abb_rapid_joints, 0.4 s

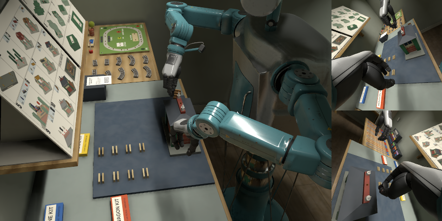R joints 94 41 -80 131 70 -66 39, 387 -43 218, 3 3 -100, 57 82 4, 4, tips 15 32 124, 16 58 125, 7 45 63. L joints 100 83 -89 124 107 -56 -22, 396 264 211, 2 -5 -100, -50 86 -6, 25, tips 15 -27 124, 21 -67 126, 4 -67 125. Torso joints 327. Base. Camera 562 1007 915, -12 -80 -60, -99 15 -1
T_ROB_R: MoveAbsJ [93.7,41.3,-79.9,131.1,70.2,-65.9,38.6], vmax, fine, tool0;
T_ROB_R: g_MoveTo 4.0;
T_ROB_R: Set_thumb [15.0,32.4,123.8];
T_ROB_R: Set_index [15.9,57.6,125.2];
T_ROB_R: Set_middle [6.6,45.1,62.6];
T_ROB_L: MoveAbsJ [100.3,82.7,-89.2,124.5,107.1,-55.6,-21.6], vmax, fine, tool0;
T_ROB_L: g_MoveTo 24.9;
T_ROB_L: Set_thumb [14.7,-26.8,124.1];
T_ROB_L: Set_index [21.2,-66.6,125.5];
T_ROB_L: Set_middle [3.9,-66.8,125.4];
Set_torso [327.1];
Set_base [0.0,0.0,0.0];

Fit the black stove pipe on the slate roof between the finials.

T_ROB_R: MoveAbsJ [91.3,38.8,-81.2,134.8,67.1,-65.3,39.5], vmax, fine, tool0;
T_ROB_R: g_MoveTo 0.0;
T_ROB_R: Set_thumb [16.0,44.8,119.8];
T_ROB_R: Set_index [17.8,45.2,120.8];
T_ROB_R: Set_middle [6.6,45.1,62.5];
T_ROB_L: MoveAbsJ [100.3,82.7,-89.1,124.5,107.1,-55.6,-21.6], vmax, fine, tool0;
T_ROB_L: g_MoveTo 25.2;
T_ROB_L: Set_thumb [14.8,-26.5,124.1];
T_ROB_L: Set_middle [3.9,-66.9,125.3];
